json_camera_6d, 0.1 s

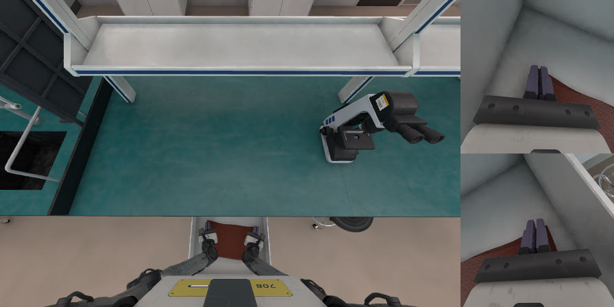R 153 452 915, 29 -47 83, 93 33 -14, 3. L -134 431 922, -15 -51 85, 98 -17 7, 3. Base. Head 0 69. Camera 1691, 0 -36 -93
{"right": {"position": [0.153, 0.452, 0.915], "rotation": [0.212, -0.817, -0.535, 0.934, 0.331, -0.135], "gripper": 0.003}, "left": {"position": [-0.134, 0.431, 0.922], "rotation": [-0.108, -0.844, -0.525, 0.983, -0.169, 0.068], "gripper": 0.003}, "base": [0.000, 0.000, 0.000], "head": [0.000, 1.199]}

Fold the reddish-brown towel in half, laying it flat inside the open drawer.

{"right": {"position": [0.153, 0.452, 0.910], "rotation": [0.213, -0.817, -0.536, 0.933, 0.333, -0.137], "gripper": 0.000}, "left": {"position": [-0.135, 0.431, 0.918], "rotation": [-0.108, -0.844, -0.525, 0.983, -0.169, 0.070], "gripper": 0.006}, "base": [0.000, 0.000, 0.000], "head": [-0.001, 1.199]}
